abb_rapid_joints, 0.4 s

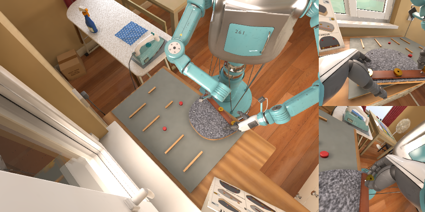R joints 79 20 -95 84 100 -103 -133, 380 -127 79, -1 0 -100, -94 -35 0, 19, tips 14 30 124, 23 62 124, 7 66 125. L joints 60 31 -77 78 98 -33 13, 501 14 65, -38 -60 -71, -88 47 7, 72, tips 15 13 123, 15 -104 124, 6 -44 74. Torso joints 302. Base. Camera 967 -115 1043, -42 -24 -88, -29 95 -12
T_ROB_R: MoveAbsJ [78.6,19.7,-95.0,84.2,100.3,-103.0,-133.1], vmax, fine, tool0;
T_ROB_R: g_MoveTo 18.5;
T_ROB_R: Set_thumb [14.4,30.3,124.0];
T_ROB_R: Set_index [23.1,61.8,124.4];
T_ROB_R: Set_middle [6.8,65.7,124.8];
T_ROB_L: MoveAbsJ [59.8,30.6,-77.1,78.3,98.5,-33.2,12.6], vmax, fine, tool0;
T_ROB_L: g_MoveTo 71.6;
T_ROB_L: Set_thumb [14.8,12.6,122.6];
T_ROB_L: Set_index [15.3,-104.0,124.3];
T_ROB_L: Set_middle [5.9,-44.0,74.3];
Set_torso [301.6];
Set_base [0.0,0.0,0.0];

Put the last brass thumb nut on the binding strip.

T_ROB_R: MoveAbsJ [78.1,19.4,-95.2,83.3,99.7,-102.6,-133.8], vmax, fine, tool0;
T_ROB_R: g_MoveTo 3.1;
T_ROB_R: Set_thumb [14.7,42.4,120.3];
T_ROB_R: Set_index [22.0,57.1,122.8];
T_ROB_R: Set_middle [6.8,59.4,122.6];
T_ROB_L: MoveAbsJ [58.7,29.8,-76.6,76.7,99.0,-33.0,10.6], vmax, fine, tool0;
T_ROB_L: g_MoveTo 71.4;
T_ROB_L: Set_thumb [14.8,12.7,122.6];
T_ROB_L: Set_index [15.4,-105.9,123.3];
T_ROB_L: Set_middle [5.9,-44.0,74.2];
Set_base [0.1,0.1,0.0];
